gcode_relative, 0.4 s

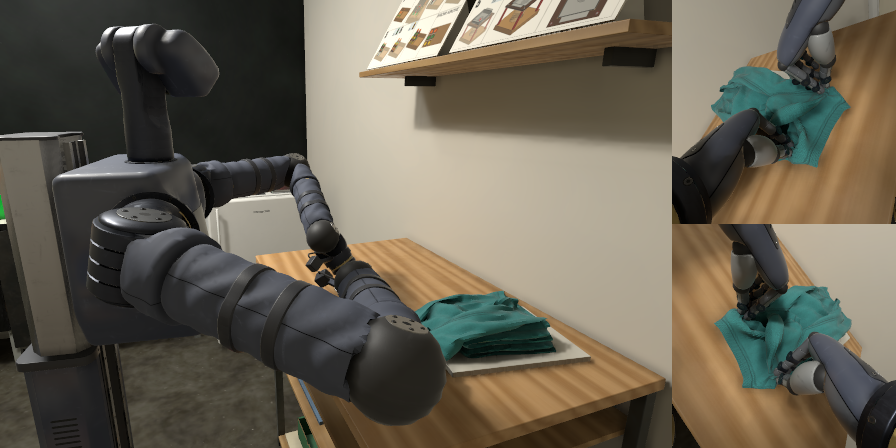R 450 -52 832, 2 1 -100, 84 55 2, 0, tips 12 41 125, 21 49 125, 6 54 127, -12 47 121, -27 49 109. L 443 76 833, 2 0 -100, -86 51 -2, 0, tips 15 -45 125, 23 -56 127, 5 -45 124, -13 -47 122, -28 -49 109. Base. Camera 204 -758 1300, 19 95 -26, 98 -20 -1

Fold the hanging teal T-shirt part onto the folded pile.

T1 G91 G1 X-9.8 Y-0.6 Z20.1 A-0.4 B-0.6 C0.0 S0.0
T2 G91 G1 X-8.4 Y2.0 Z19.1 A0.2 B-1.0 C0.0 S0.0
